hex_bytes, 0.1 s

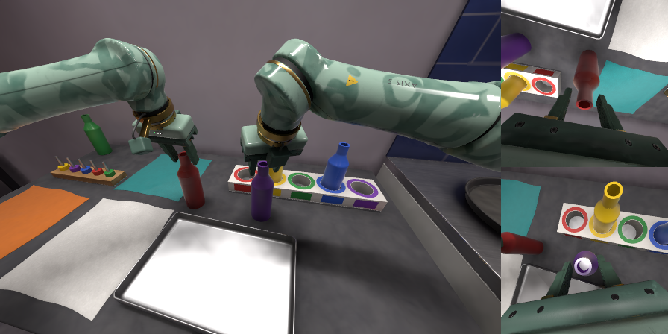R 31 223 320, -9 91 41, 97 0 22, 47. L -168 222 366, 8 94 34, -97 0 23, 47. Base. Camera 1236, 0 57 82, 100 0 0

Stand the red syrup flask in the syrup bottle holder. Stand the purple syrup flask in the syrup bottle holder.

800800800800800800F03805805804800800800F00800800800
